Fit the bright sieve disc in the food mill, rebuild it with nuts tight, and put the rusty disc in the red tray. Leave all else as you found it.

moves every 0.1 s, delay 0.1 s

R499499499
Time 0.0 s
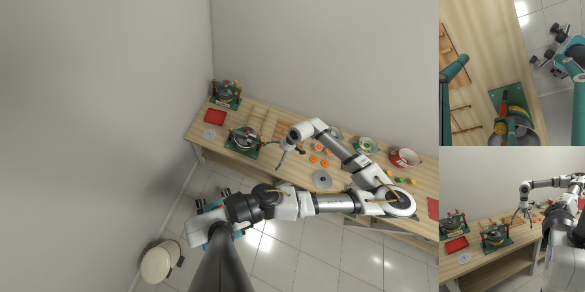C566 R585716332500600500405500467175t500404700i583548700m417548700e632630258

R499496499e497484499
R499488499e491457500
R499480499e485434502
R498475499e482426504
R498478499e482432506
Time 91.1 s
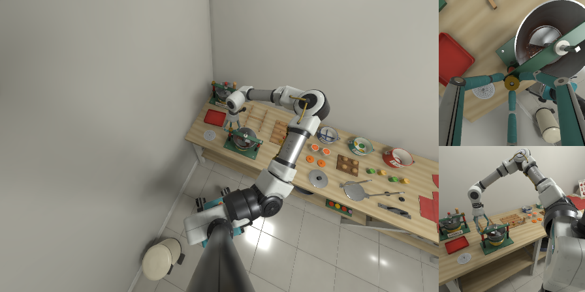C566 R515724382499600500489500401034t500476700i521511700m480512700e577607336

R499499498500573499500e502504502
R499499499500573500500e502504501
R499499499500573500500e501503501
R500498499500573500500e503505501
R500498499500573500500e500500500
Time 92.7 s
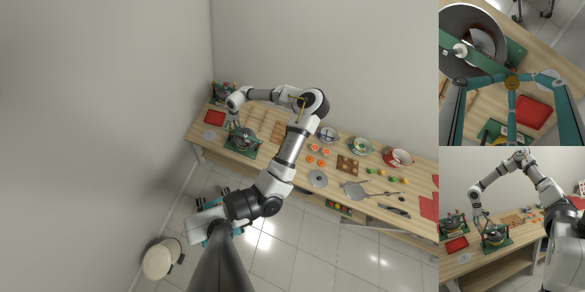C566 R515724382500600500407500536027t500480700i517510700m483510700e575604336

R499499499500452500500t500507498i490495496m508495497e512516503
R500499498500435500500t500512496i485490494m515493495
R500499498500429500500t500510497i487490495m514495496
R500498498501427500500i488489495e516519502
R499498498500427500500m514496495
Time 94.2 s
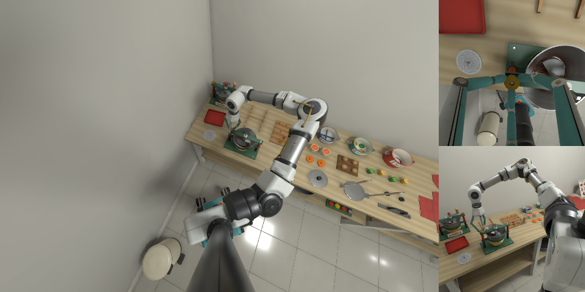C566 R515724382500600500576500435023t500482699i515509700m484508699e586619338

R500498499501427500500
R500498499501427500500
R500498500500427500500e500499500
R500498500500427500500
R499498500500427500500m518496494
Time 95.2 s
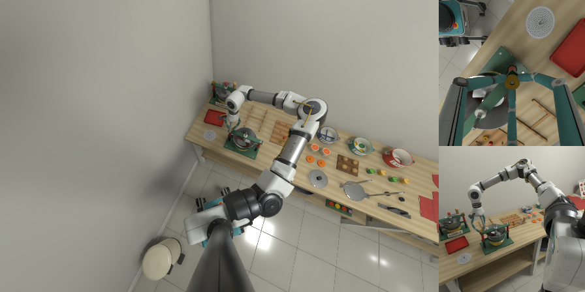C566 R515724382500600500511500599023t500482699i516509700m486509699e586620338

R498498499500451500500i486490495
R498498499500474500500
hold
R499498498
Rt500511497i483489494m515496496
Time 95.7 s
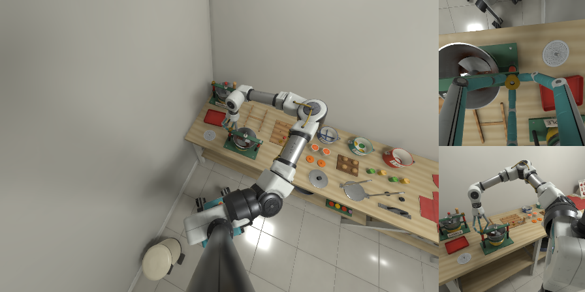C566 R515724382500600500448500586024t500482699i517509700m486509699e586622338

Rt500509497i487491495m512496496
Rt500503500i496497499m504499499
R499499498500505500500t500499500i501500500m499500500
R499499498500525500500t500498500i501500500m499501500
R499499499500549500500t500498500i502501500m499501500
R499499499500567500500t500498500i502501500m498501500e497493499
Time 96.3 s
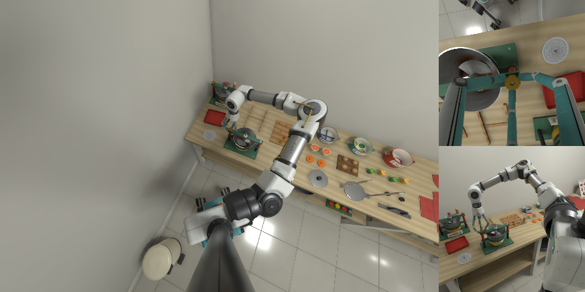C566 R514724382500600500462500592028t500480699i518510700m484510699e586621338

R499499499500574500500t500498500
R500499499500576500500t500499500e497493499
R499498498500576500500i501501500m499501500
R500498498500576500500t500499500m498501500
R499498498500576499500e495490498
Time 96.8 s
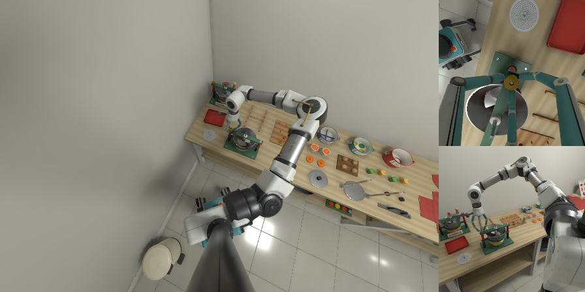C566 R514724382500600499564501577032t500478699i520511700m482512699e584617338

R499499499500576499500
R499499499500576500500
R500499499500576500500
R500498498500576500500
R500499498500576500500e490486497
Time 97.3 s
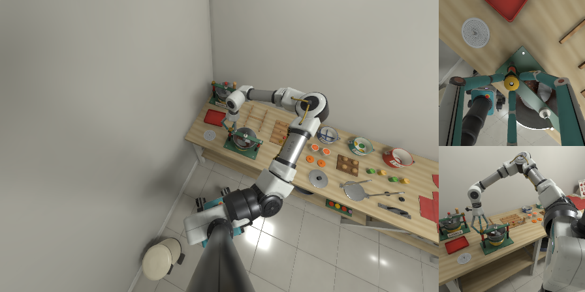C566 R515724382499600499597501476034t500477699i521512700m480512699e580611337

R499499499501576500500e495494499
R499499499500576499500e499499500
R500498499500576499500e501502501
R500499498500576500500e502503501
R499499498500575500500e502503501
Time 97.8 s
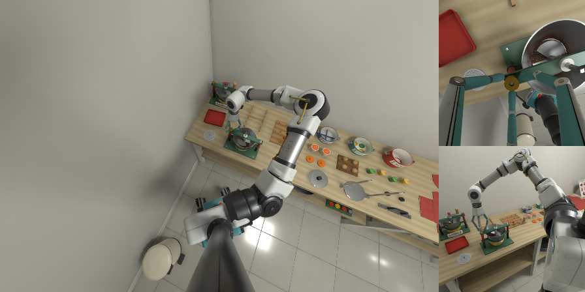C566 R515724383500600500520500402034t500477699i521512700m480512699e577607336

R499499498500575500500e503504501
R499498499500576500500e501505502
R499498499500576500500e501503501
R499498499500572500500e503505501
R499498499500551500500e505506501
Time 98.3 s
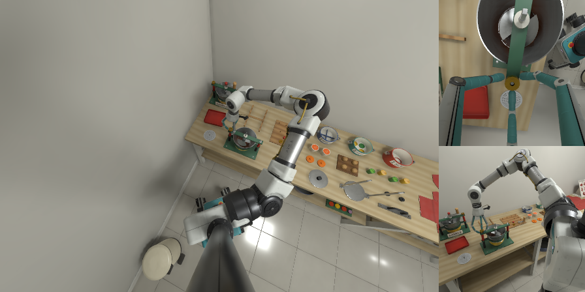C566 R515724382500600500415500447034t500477699i521512700m480512699e578607336

R499499499500527500500
hold
hold
hold
Rt500508500i493496499m506496500
R500499498
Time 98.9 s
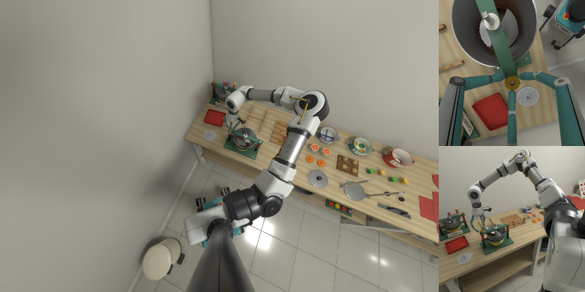C566 R515724383500600500405500469034t500477699i521512700m480512699e578608336

hold
Rt500506500i492496499m504497500
Rt500509499i489494498m507495499
Rt500511499i486492498m510493498
Rt500513497i483491496m513491496
Rt500514495i481489494m515490494
Rt500515493i480488491m518489492
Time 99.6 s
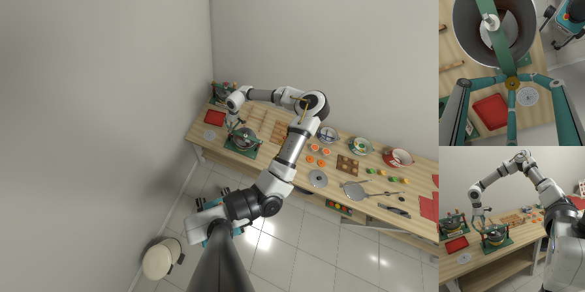C566 R515724383500600500405500468023t500483701i516509702m484509701e578608337

hold
hold
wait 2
R499499499500477499500
R499499499500454499500
R499499499500436499500t500502500i497499498m504499499e512517503
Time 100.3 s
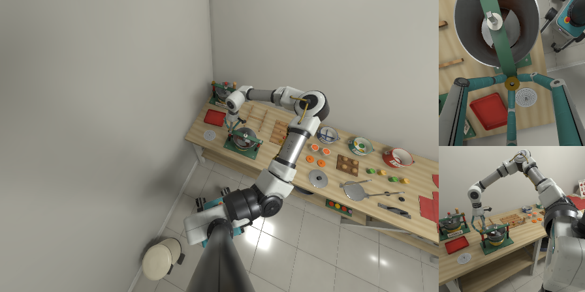C566 R515724382500600500410500457023t500483699i515509700m484509700e578608337

R499498499500432500500t500504500i496497497m507498498
R499498499500430500500t500506500i494496497m510497498
R499499498500430500500t500509499i492493496m514496496
R499499498500430500500t500511498i489491496m517494495e512517501
R499499498500430500500t500512496i486490496m519492494
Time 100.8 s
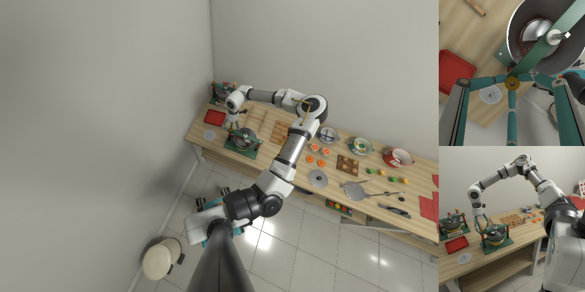C566 R515724383500600500488500401024t500483701i516509700m484510700e582614337

R500499498500430500500
R500499498500430500500
R500499498500430500500
R500499498500430500500t500503498i494500498m503496498e504505500
R500499499500429500500t500505497i491500498m505494498
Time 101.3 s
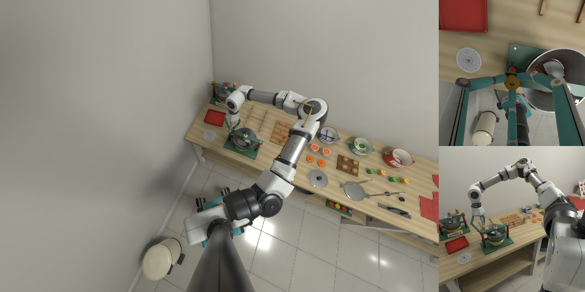C566 R515724382500600500579500439023t500483701i517508700m485510700e585619338

R500499499500429500500t500507497i488500497m507493497e502502500
R500499498500429500500t500511496i487498496m511493496e501501500
R500498498500430500500t500513496i486495496m516494495
R500498498500430500500t500516496i487492496m520495494
R501499498500430500500e502503500
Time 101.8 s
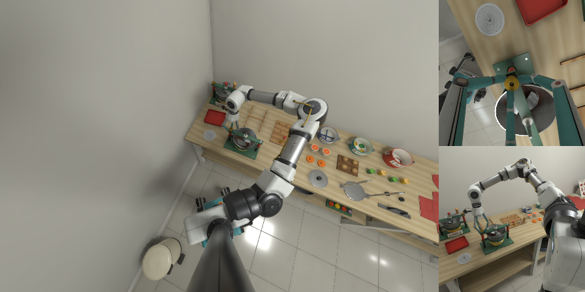C566 R515724382500600500593500538024t500482699i514511700m482507700e586619338

R501499498500430500500
R501499499500430500500t500502500i497496499m506497499
R501499500500430500500t500503500i494495497m507494498e499499500
R500499500500430500500t500504500i491494496m509492497
R499499500500430500500t500508499i487494495m511490496
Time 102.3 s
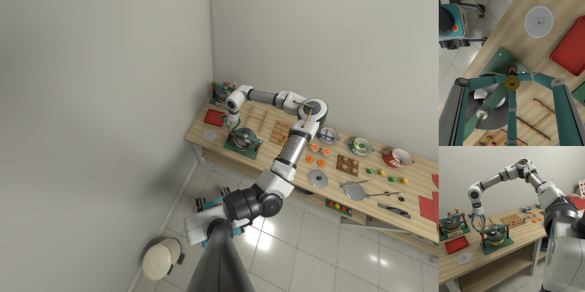C566 R515724382500600499515501599025t500481701i517508700m484509700e586620338

R499498499500433500500t500511497i483494495m513490495
R500492499500452500500t500514495i481495494m515490494
R500484499500476500500
R502473499500503500500t500503499i496499500m504499499
R507466499501521500500t500504498i495497500m507499498
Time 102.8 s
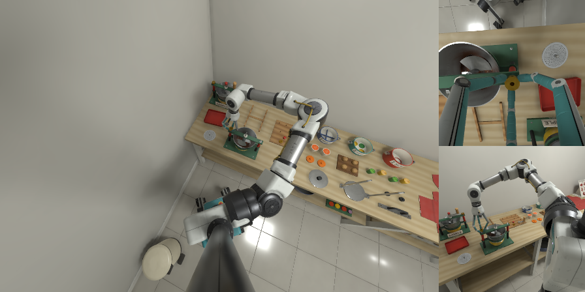C566 R515721382500600499446501584023t500483700i515510700m483509700e586620338

R521468499500537500500t500506498i494494499m511497497e520492483
R537474499500547500500t500508497i490492497m514494495e530499478
R556483499500552500500t500509497i487491495m516491494e541507471
R570491500500554500500t500510497i483491493m517488493e548514465
R576501499500554500500e549522463
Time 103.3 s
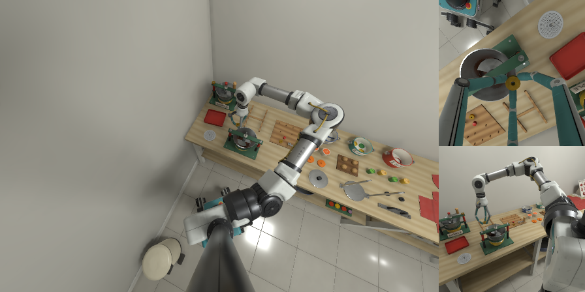C566 R529710383500600500502500600023t500483699i518508701m485511700e595617330

R577510499500555499500e546528464
R573524499500555499500e540534468
R569535500500554499500
R565543499500554499500
R563546499500554499500t500503500i494501499m504496499
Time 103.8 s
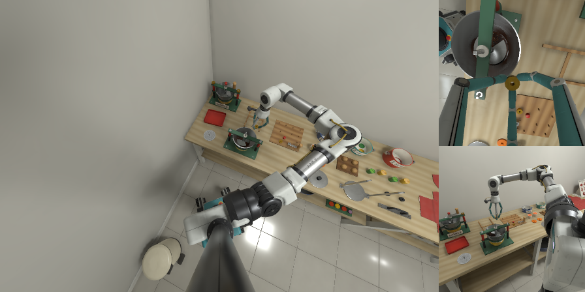C566 R560719384499600500574501568023t500483700i517507700m485510700e614629315

R561548499500554499500t500504500i491501498m506494499
R560550499500555499500t500506500i489500497m508493498
R560552499500555499500t500509498i487498495m512491496
R559553499500554499500t500510497i487494495m517491494
R556554499500554499500t500511496i487491495m522490492
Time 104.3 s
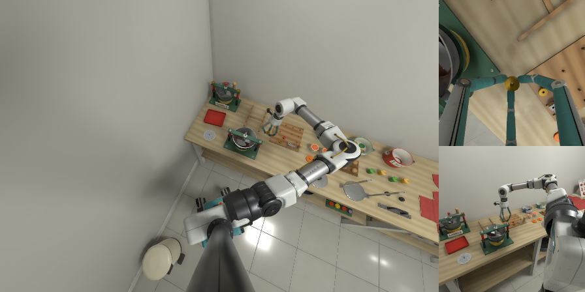C566 R586741384499600500600501493024t500483701i513511699m481508701e623644306

R550553499500553499500e502512499
R536549499501546499500
R520542499501537499500t500502499i498496500m508498497
R508530499501523499500t500502498i497494500m511496496
R501519498t500504498i495493499m514494495
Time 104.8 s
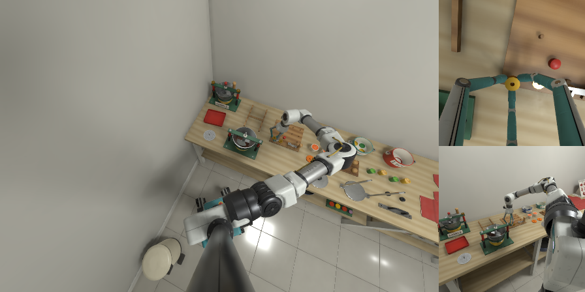C566 R603762384499600500573500431024t500483700i517509701m484510700e623649305

R499509498t500507497i489493497m515491494
R499503497t500509497i484495495m515489494
Rt500512497i479497493m514487494
hold
hold
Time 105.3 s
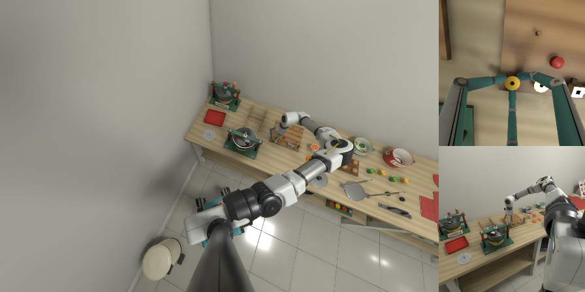C566 R604766384500600500569500427023t500482699i516507700m485509700e621647309

Rt500501500i500499500m502500500
Rt500500499i502498501m503501500
Rt500499500i503499501m502502500
Rt500499499i502500500m501501499
Rt500498500i502501500m499501499
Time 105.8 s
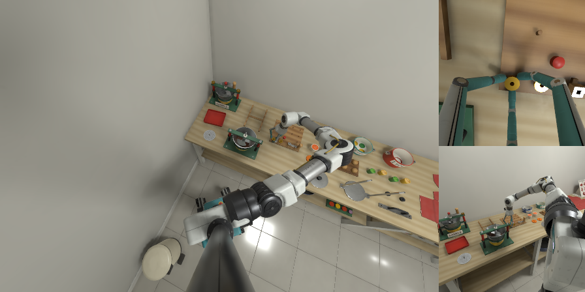C566 R604767384500600500569500427026t500481700i518508701m483511700e621647308

Rt500497500i503501500m498501499
Rt500492500i508506499m493504500
Rt500487500i513510498m489506500
Rt500484500i515511498m486507500
Rt500490500i508506500
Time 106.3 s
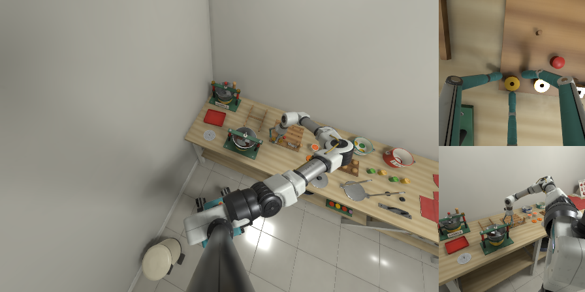C566 R604767384500600500569500427050t500469699i529515699m474516700e621647308

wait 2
Ri499500500
hold
R499492498
R499483498
R495469498500494500500
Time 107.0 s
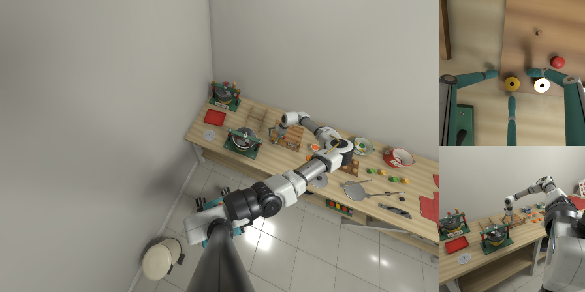C566 R604766384500600500569500427064t500462699i534519700m467519699e621647308

R489455496500482500500
R477444494500470500500
R462440491500462500500
R451439488500459500500
R446439488500458500500
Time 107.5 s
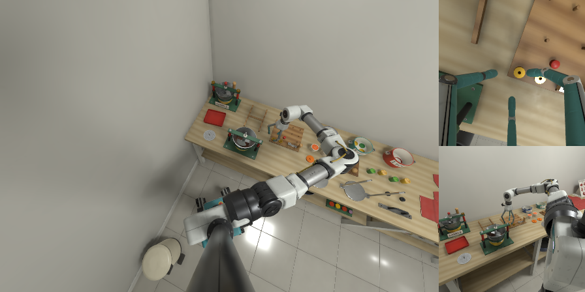C566 R595746383499600501589501455064t500462699i534519700m467519699e625653300

R445440487499458500500
R444440488499458500500e492469515
R441444487499458500500
R438447487500458500500
R435453487500458500500
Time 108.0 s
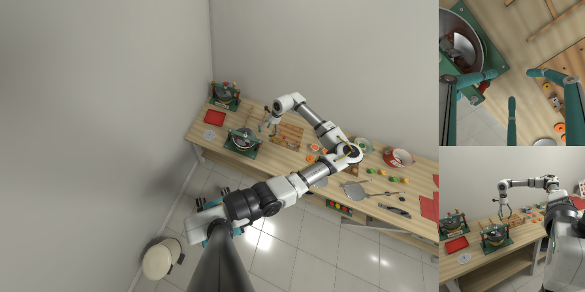C566 R574724379500600500600500510064t500462699i534519700m467519699e623644304

R432459486500459500500
R433471487499459501500e474461525
R441483488499459501500e475473524
R456499491499458501500e482487519
R474512494500458501500e490500513
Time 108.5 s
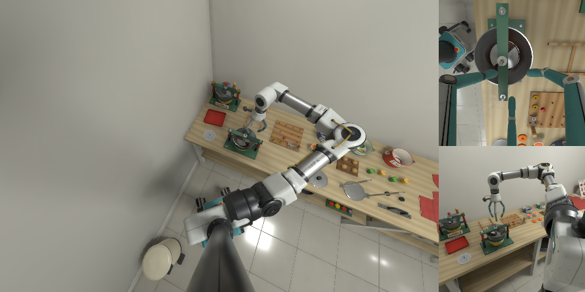C566 R547709374500600500575500566064t500462699i534519700m467519699e613625315

R488517496500465501500
R497512498500479501500
hold
hold
hold
